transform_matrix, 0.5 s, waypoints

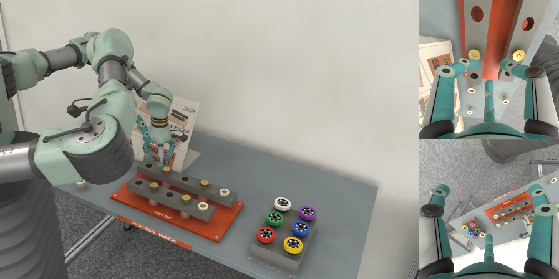R 383 16 445, 0 0 -100, 0 100 0, 142, tips 0 -82 147, 71 41 147, -71 41 147. L 475 395 147, 0 0 -100, 13 -99 0, 46, tips 0 32 146, 27 -15 146, -27 -15 146. Base. Camera 512 -812 971, 10 85 -52, 100 -7 6
right matrix: -1.000 0.003 -0.004 0.383 0.003 1.000 -0.002 0.016 0.004 -0.002 -1.000 0.445; gripper: 0.142; thumb: 0.000 -0.082 0.147; index: 0.071 0.041 0.147; middle: -0.071 0.041 0.147
left matrix: 0.992 0.129 0.001 0.475 0.129 -0.992 -0.001 0.395 0.001 0.001 -1.000 0.147; gripper: 0.046; thumb: 0.000 0.032 0.146; index: 0.027 -0.015 0.146; middle: -0.027 -0.015 0.146
base: 0.000 0.000 0.000

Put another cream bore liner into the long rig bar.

right matrix: -1.000 0.003 -0.004 0.383 0.003 1.000 -0.002 0.015 0.004 -0.002 -1.000 0.446
left matrix: 0.757 0.653 0.002 0.386 0.653 -0.757 -0.004 0.489 -0.001 0.004 -1.000 0.129
